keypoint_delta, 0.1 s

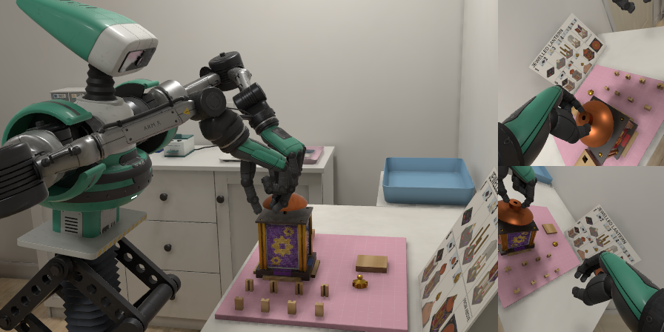R 17 324 1023, 1 100 1, 96 -1 29, 16, tips 15 31 125, 24 62 125, 6 63 126, -10 40 66, -22 39 60. L 67 369 1306, 0 100 1, -78 0 63, 15, tips 15 -25 124, 15 -64 125, 7 -45 63, -10 -42 56, -22 -42 51. Base. Camera 585, -1 24 97, 100 4 0

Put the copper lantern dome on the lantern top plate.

R500500500496500499504500501t500500500m500500500r500500500l500500500 L500515501511499490488499508t501487497i502513496m500500500r500500500l500500500 B500500500
